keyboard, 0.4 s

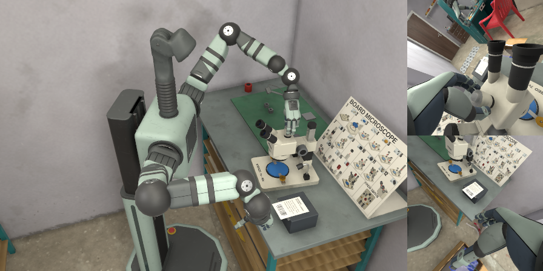R 104 955 723, -46 88 15, 82 35 44, 81, tips 13 -10 103, 18 89 104, 3 90 105, -11 90 102. L 299 963 1187, 0 100 2, -7 -2 100, 37, tips 13 -15 105, 20 -64 105, 5 -64 105, -8 -34 55. Base. Camera 1209, -2 64 77, 100 4 0

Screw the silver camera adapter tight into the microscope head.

L> f1 q48
